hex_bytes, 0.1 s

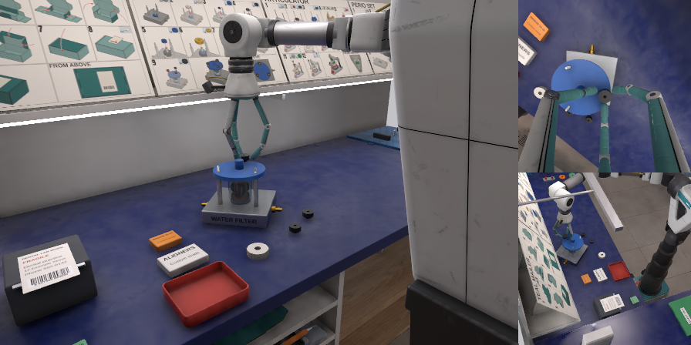R -43 265 853, 0 100 0, 54 0 84, 34, tips 0 -23 199, 20 12 200, -20 11 199. Base. Camera 408, -1 35 94, 100 2 0

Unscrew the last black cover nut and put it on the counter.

7FC8097F880C7EDAD9CE8800800800800800800800800800800800800
